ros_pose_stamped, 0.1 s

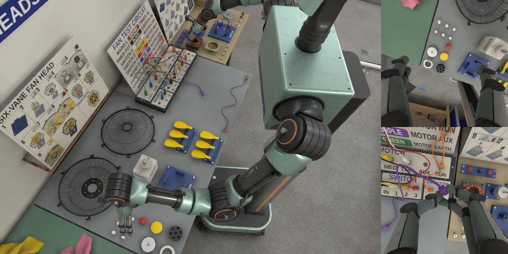R 374 -660 963, 38 -15 -91, -17 -98 9, 0, tips 0 -10 143, 12 10 147, -12 -6 140. L 530 339 1080, 0 0 -100, 0 -100 0, 126, tips 0 75 145, 12 -74 147, -12 -74 147. Base. Camera 356 581 2070, -1 -51 -86, -100 -5 5
right_pose: {position: {x: 0.3740, y: -0.6602, z: 0.9635}, orientation: {x: 0.975, y: -0.075, z: 0.198, w: 0.061}}
right_gripper: {position: 0.0000}
right_thumb: {thumb_x: 0.0000, thumb_y: -0.0102, thumb_z: 0.1431}
right_index: {index_x: 0.0115, index_y: 0.0099, index_z: 0.1471}
right_middle: {middle_x: -0.0115, middle_y: -0.0064, middle_z: 0.1404}
left_pose: {position: {x: 0.5299, y: 0.3392, z: 1.0797}, orientation: {x: -1.000, y: 0.000, z: 0.001, w: 0.000}}
left_gripper: {position: 0.1261}
left_thumb: {thumb_x: 0.0000, thumb_y: 0.0751, thumb_z: 0.1454}
left_index: {index_x: 0.0115, index_y: -0.0741, index_z: 0.1465}
left_middle: {middle_x: -0.0115, middle_y: -0.0741, middle_z: 0.1465}
base: {forward: 0.0000, left: 0.0000, turn_left: 0.000}

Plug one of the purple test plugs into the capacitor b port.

right_pose: {position: {x: 0.3793, y: -0.6633, z: 0.9588}, orientation: {x: 0.944, y: -0.161, z: 0.288, w: 0.007}}
right_thumb: {thumb_x: 0.0000, thumb_y: 0.0142, thumb_z: 0.1285}
right_index: {index_x: 0.0115, index_y: -0.0221, index_z: 0.1281}
right_middle: {middle_x: -0.0115, middle_y: -0.0169, middle_z: 0.1339}
left_pose: {position: {x: 0.5296, y: 0.3393, z: 1.0799}, orientation: {x: -1.000, y: 0.000, z: 0.001, w: 0.000}}
